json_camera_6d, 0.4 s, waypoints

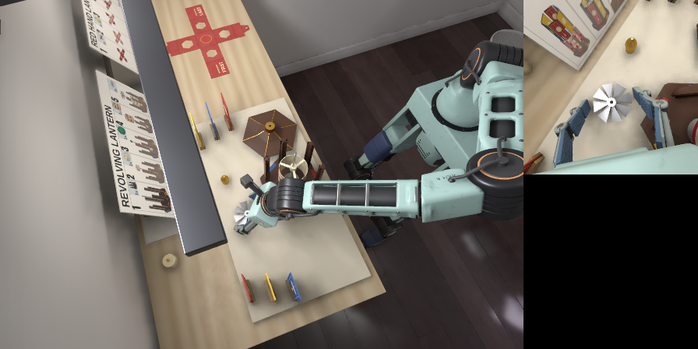R -43 109 901, -38 22 90, 39 -84 37, 94. Base. Camera 893, -3 -42 -91
{"arm": {"position": [-0.043, 0.109, 0.901], "rotation": [-0.836, -0.496, -0.235, 0.393, -0.840, 0.375], "gripper": 0.094}, "base": [0.000, 0.000, 0.000]}

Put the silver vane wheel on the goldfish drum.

{"arm": {"position": [-0.043, 0.108, 0.901], "rotation": [-0.836, -0.496, -0.235, 0.392, -0.840, 0.375], "gripper": 0.070}, "base": [0.000, 0.000, 0.000]}
